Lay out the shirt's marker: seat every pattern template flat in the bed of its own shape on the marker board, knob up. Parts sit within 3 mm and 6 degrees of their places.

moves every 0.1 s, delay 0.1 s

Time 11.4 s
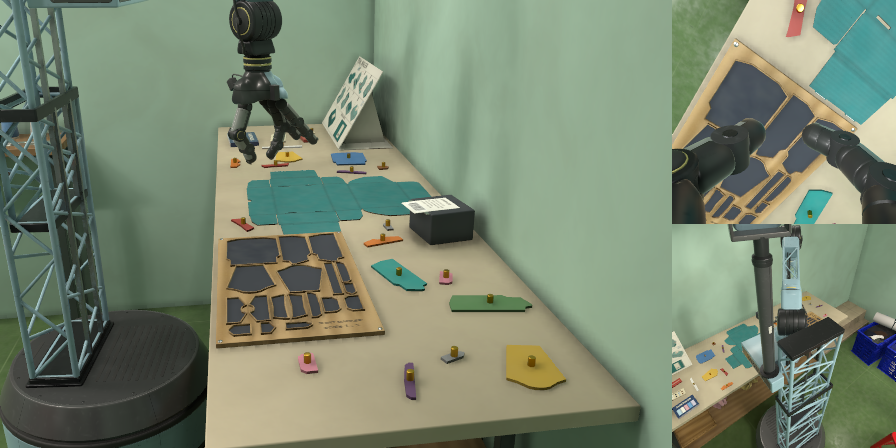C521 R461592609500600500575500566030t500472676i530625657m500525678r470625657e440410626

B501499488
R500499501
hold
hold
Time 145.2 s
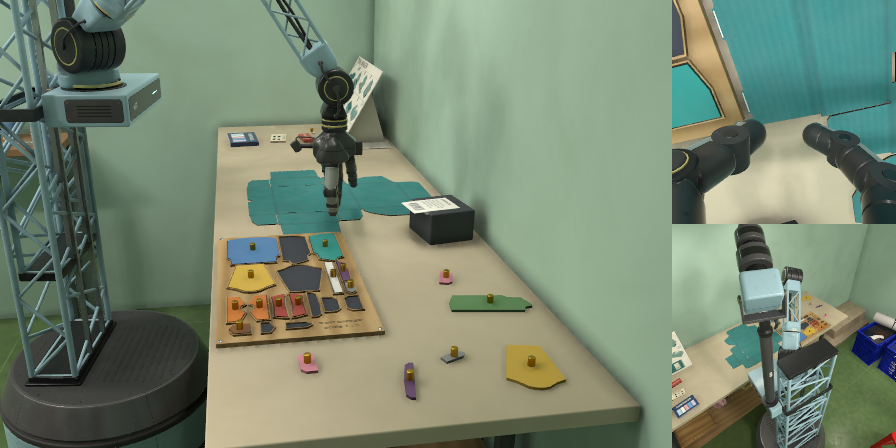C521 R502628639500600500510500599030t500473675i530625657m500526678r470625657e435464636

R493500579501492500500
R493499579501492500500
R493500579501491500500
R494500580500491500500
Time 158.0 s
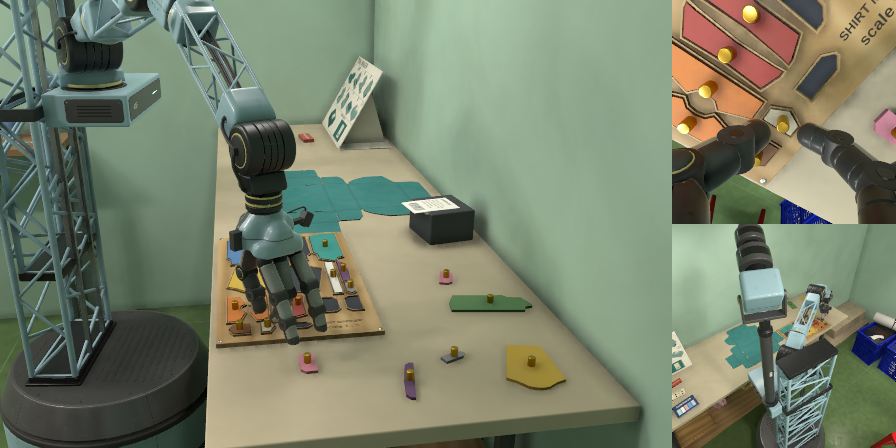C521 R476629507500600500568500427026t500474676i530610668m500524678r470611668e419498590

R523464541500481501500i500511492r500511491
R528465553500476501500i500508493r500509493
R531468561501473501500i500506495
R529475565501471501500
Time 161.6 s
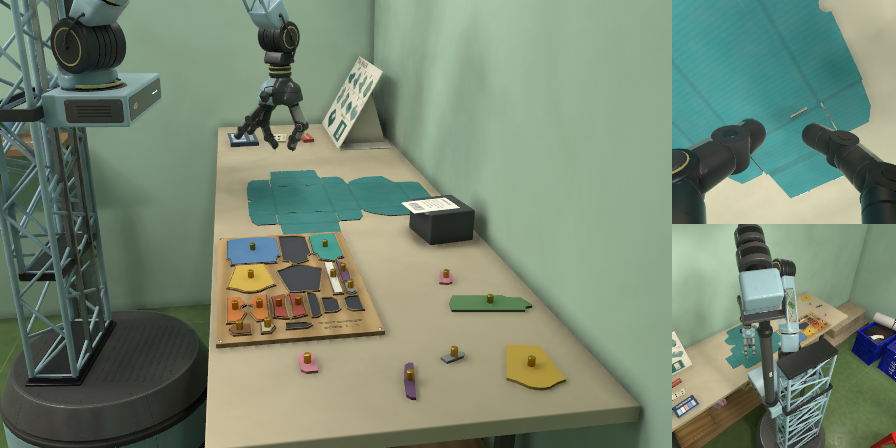C521 R465608702500600499408500539029t500473676i530625657m500525678r470625657e420443654

R495500505501495500500
hold
hold
hold
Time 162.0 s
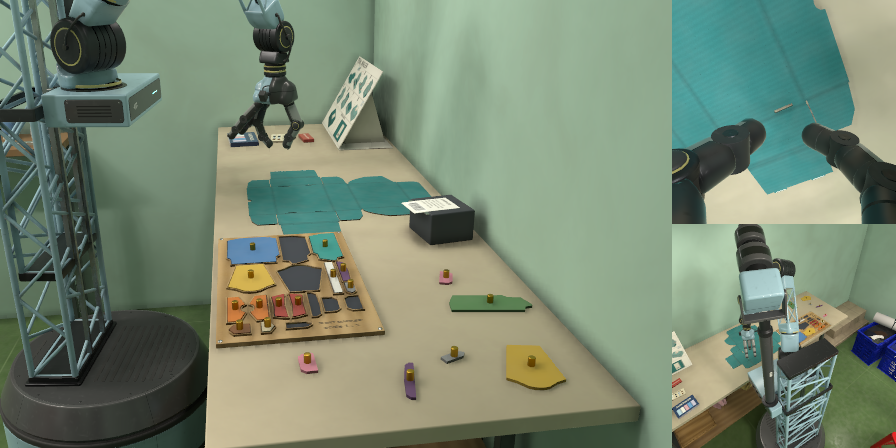C521 R463608704500600500406500533029t500473676i530625657m500525678r470625657e420443654

hold
B500500499
B500500495
B500500488
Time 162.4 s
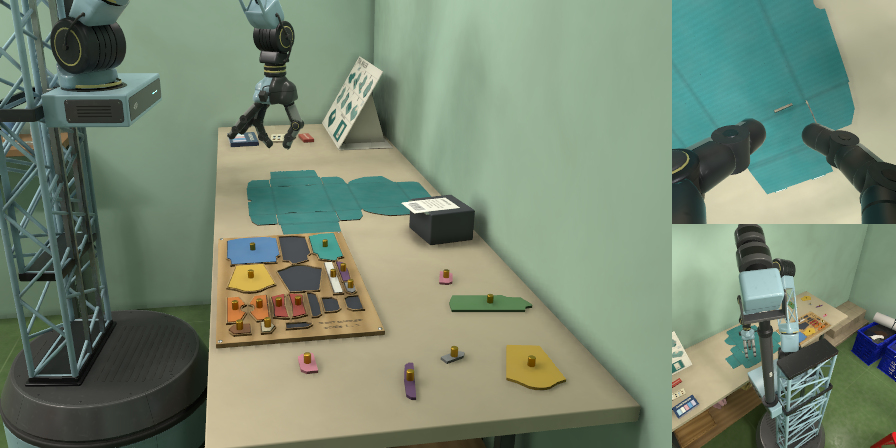C521 R463608704500600500406500533029t500473676i530625657m500525678r470625657e420443654

B500500481
B500500474
B500500468
R500500499 B500500462
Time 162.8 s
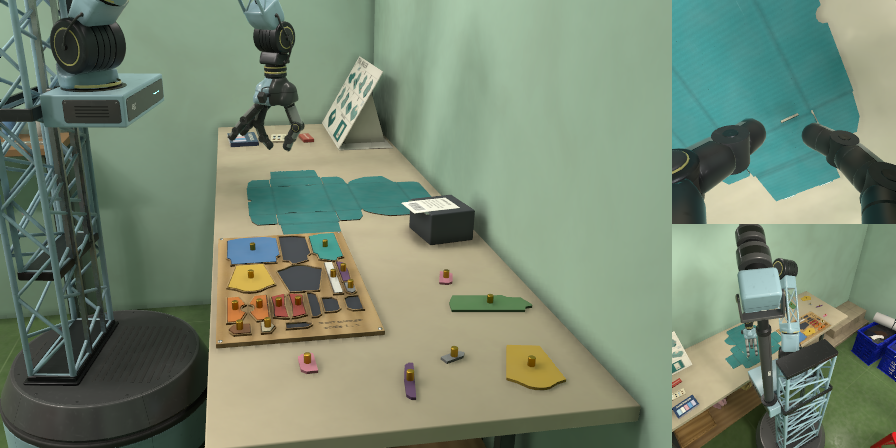C521 R464608696500600500408500539029t500473676i530625657m500525678r470625657e417443648

B500500457
B500500451
B500500445
B500500440
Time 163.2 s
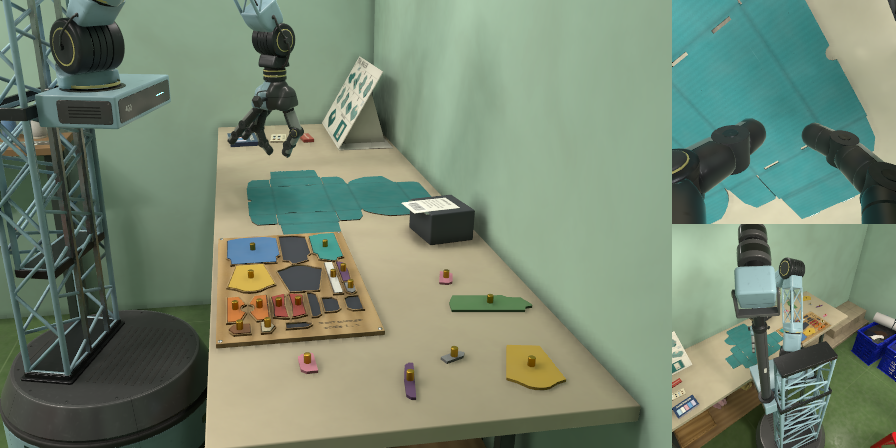C521 R464608679500600500413500550029t500473676i530625657m500525678r470625657e412443637

B500500436
B500500432
R499499499 B500500428
B500500424
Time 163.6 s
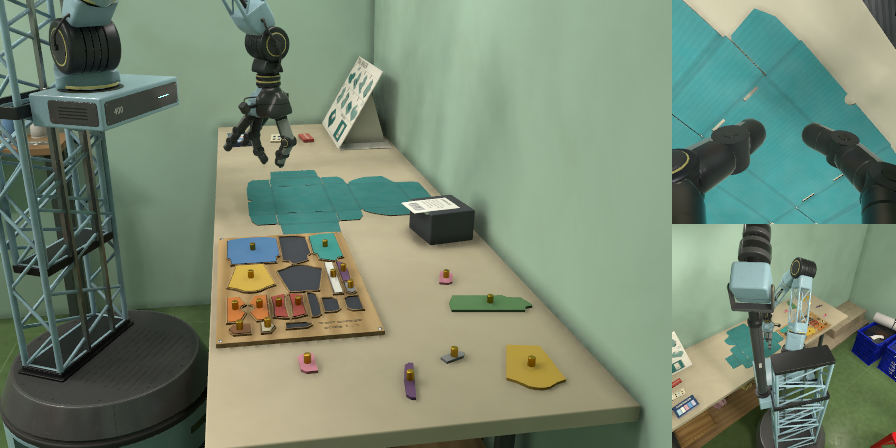C521 R461608655500600500424500565029t500473676i530625657m500525678r470625657e401443622

B500500421
B500500419
B500500417
R500500500 B500500416
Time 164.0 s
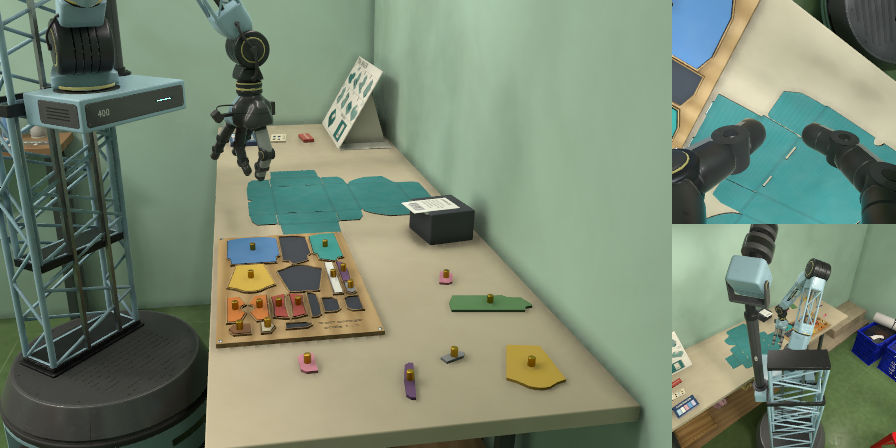C521 R453608630500600500438500579029t500473676i530625657m500525678r470625657e390443612

B500500415
B500500414
B500500414
B500500415
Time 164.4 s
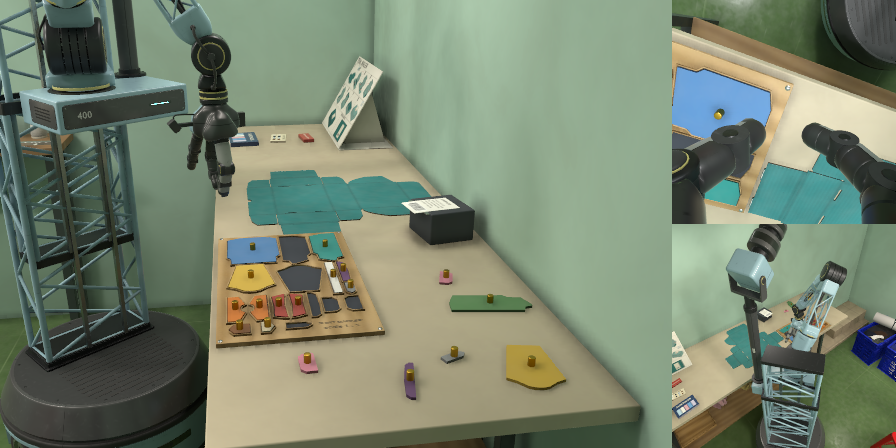C521 R437608603500600500459500591029t500473676i530625657m500525678r470625657e371443600

B500500416
R500500500 B500500418
B500500420
B500500423
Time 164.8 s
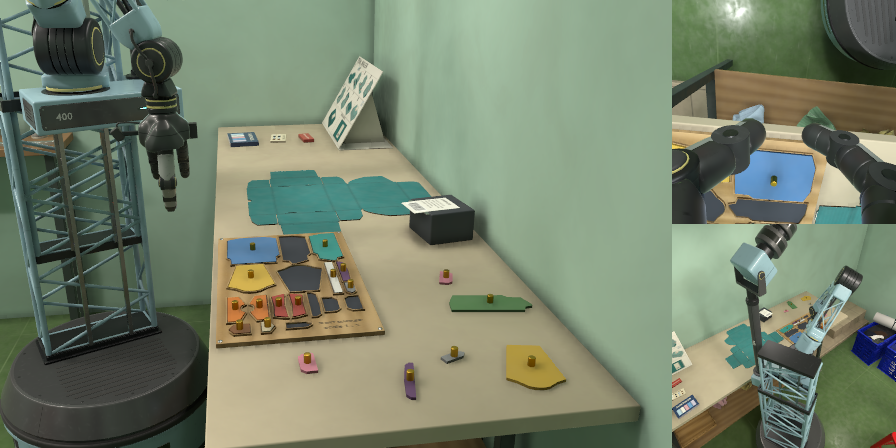C521 R414608581500600500482500598029t500473676i530625657m500525678r470625657e350443594

B500500426
B500500429
B500500433
B500500438
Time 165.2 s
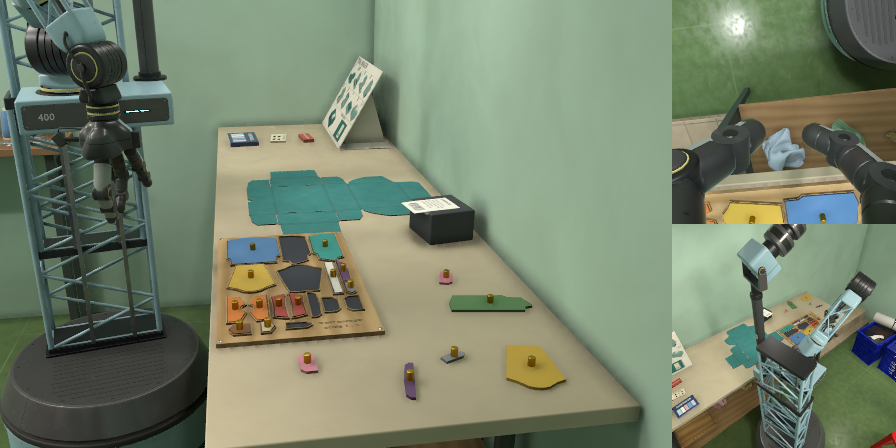C521 R388608564500600500506500600029t500473676i530625657m500525678r470625657e326443592

B500500443
B500500448
B500500453
R501500500 B500500459
